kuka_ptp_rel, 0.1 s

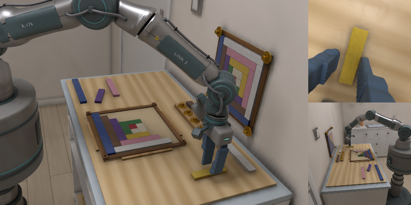R joints 34 63 61 0 56 -34, 626 -399 850, 0 0 -100, -1 100 0, 34. Torso joints 200. Base. Camera 172 -997 1446, 35 80 -49, 93 -37 6

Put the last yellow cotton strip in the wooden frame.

PTP_REL {A1 -0.01, A2 0.47, A3 -0.12, A4 0.00, A5 -0.34, A6 0.01}
